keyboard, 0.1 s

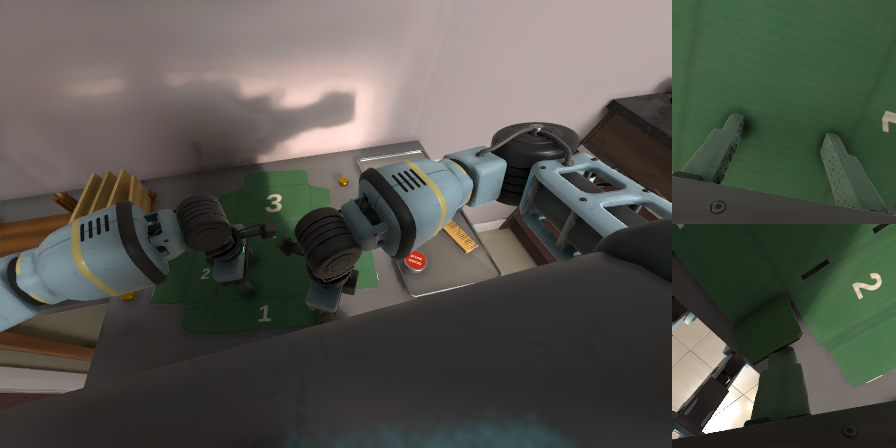R -8 490 164, 2 100 -1, 26 0 96, 0. L -198 541 234, 8 100 1, 13 0 -99, 67. Base. Head -14 56. Camera 1356, 0 82 57, 100 0 0

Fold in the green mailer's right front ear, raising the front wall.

R> a10 f1 s1 q3
